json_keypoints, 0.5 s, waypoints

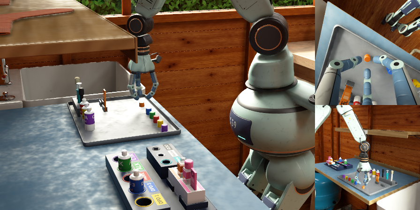R 339 -229 48, 1 0 -100, -2 100 0, 32, tips 0 -24 146, 21 12 147, -21 11 146. Base. Camera 718 1226 512, -27 -91 -32, -96 29 -1
{"arm": {"points": [338.2, -228.8, 168.4, 339.3, -254.4, 48.4, 338.3, -202.8, 48.5], "thumb": [0.0, -23.8, 146.4], "index": [20.7, 12.0, 146.7], "middle": [-20.7, 11.5, 146.3]}, "base": [0.0, 0.0, 0.000]}

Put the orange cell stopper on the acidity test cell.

{"arm": {"points": [338.6, -228.6, 143.7, 339.7, -254.3, 23.7, 338.7, -202.7, 23.7], "thumb": [0.0, -23.2, 146.5], "index": [20.8, 12.1, 146.7], "middle": [-20.4, 11.6, 146.3]}, "base": [-0.1, -0.1, 0.000]}
